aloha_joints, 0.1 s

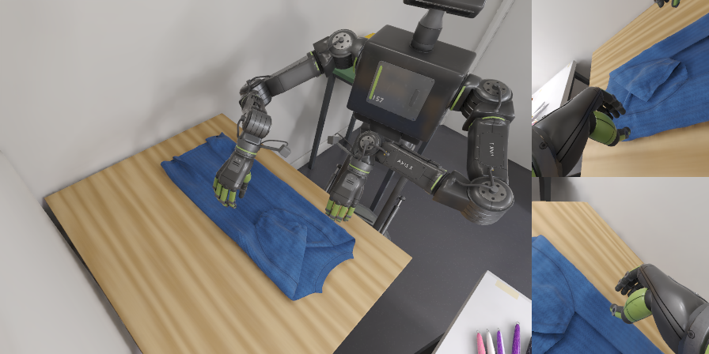R joints 51 39 -43 97 39 -80 36, 582 -222 142, 2 0 -100, 100 4 2, 26, tips 15 26 125, 21 67 126, 4 67 126, -12 68 121, -28 70 109. L joints 76 21 -95 120 39 -95 102, 404 8 101, -3 0 -100, -100 -4 3, 26, tips 14 -26 125, 21 -67 125, 4 -68 125, -12 -68 121, -27 -70 109. Torso joints 430. Base. Camera 1034 146 875, -58 -36 -74, -58 81 6
[1.335, 0.359, -1.659, 2.094, 0.688, -1.665, 1.772, 0.27, 0.014, -0.026, 0.125, 0.021, -0.067, 0.125, 0.004, -0.068, 0.125, -0.012, -0.068, 0.121, -0.027, -0.070, 0.109, 0.898, 0.678, -0.754, 1.692, 0.677, -1.392, 0.621, 0.27, 0.015, 0.026, 0.125, 0.021, 0.067, 0.126, 0.004, 0.067, 0.126, -0.012, 0.068, 0.121, -0.028, 0.070, 0.109, 0.430, 0.000, 0.000, 0.000]

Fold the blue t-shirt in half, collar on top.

[1.342, 0.405, -1.682, 2.123, 0.669, -1.621, 1.746, 0.27, 0.014, -0.026, 0.125, 0.021, -0.067, 0.125, 0.004, -0.068, 0.125, -0.012, -0.069, 0.121, -0.027, -0.070, 0.109, 0.937, 0.564, -0.802, 1.621, 0.608, -1.419, 0.672, 0.27, 0.015, 0.026, 0.124, 0.021, 0.068, 0.125, 0.004, 0.068, 0.125, -0.012, 0.068, 0.121, -0.028, 0.070, 0.109, 0.430, 0.000, 0.000, 0.000]
